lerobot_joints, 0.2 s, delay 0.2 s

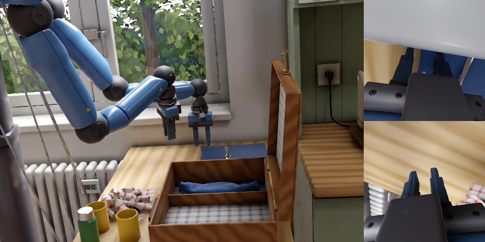R joints -35 15 98 10 -105 26, 440 81 145, 2 21 -98, 22 -95 -21, 22. L joints 4 26 63 0 -88 70, 586 249 35, 0 0 -100, 96 -28 0, 36. Torso joints 770. Base. Camera 268 -1501 659, 13 95 -28, 98 -17 -10
{"right_j1.pos": -34.9, "right_j2.pos": 14.6, "right_j3.pos": 98.4, "right_j4.pos": 9.9, "right_j5.pos": -104.8, "right_j6.pos": 25.7, "right_grip.pos": 24, "left_j1.pos": 3.9, "left_j2.pos": 25.8, "left_j3.pos": 62.7, "left_j4.pos": 0.3, "left_j5.pos": -88.5, "left_j6.pos": 70.1, "left_grip.pos": 38, "t1.pos": 770.3, "forward.pos": 0.0, "left.pos": 0.0, "turn_left.pos": 0.0}

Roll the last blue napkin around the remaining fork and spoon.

{"right_j1.pos": -34.9, "right_j2.pos": 14.6, "right_j3.pos": 98.4, "right_j4.pos": 9.9, "right_j5.pos": -104.8, "right_j6.pos": 25.7, "right_grip.pos": 24, "left_j1.pos": 0.9, "left_j2.pos": 27.9, "left_j3.pos": 59.3, "left_j4.pos": 0.1, "left_j5.pos": -87.3, "left_j6.pos": 70.7, "left_grip.pos": 38, "t1.pos": 770.3, "forward.pos": 0.0, "left.pos": 0.0, "turn_left.pos": 2.4}
